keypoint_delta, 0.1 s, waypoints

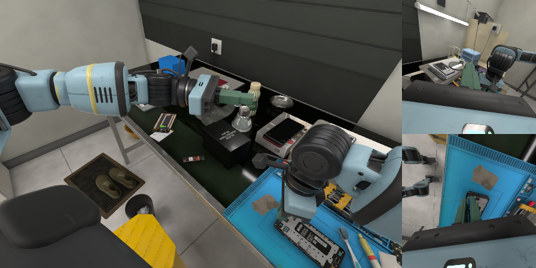R 192 431 213, -1 100 1, 32 0 95, 7. L 104 219 367, 97 0 -23, -23 -1 -97, 0. Base. Camera 507, 0 66 75, 100 0 0

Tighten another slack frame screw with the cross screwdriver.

R500500499512500502488500495 L500500499499500496501500505 B500500500
